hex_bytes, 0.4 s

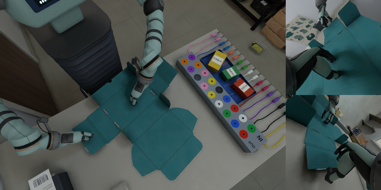R -246 672 55, 15 99 1, 98 -15 9, 30, tips 10 9 91, 13 67 91, 5 36 63. L -30 683 239, 0 100 0, 48 0 88, 37, tips 12 -16 104, 17 -64 105, 3 -67 105. Base. Camera 697, 0 94 34, 100 0 0

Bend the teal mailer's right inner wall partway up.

8878D56E2800800800AF58108097FF8008008008008008008038057FD800800800771800800800800800800800800800800800800
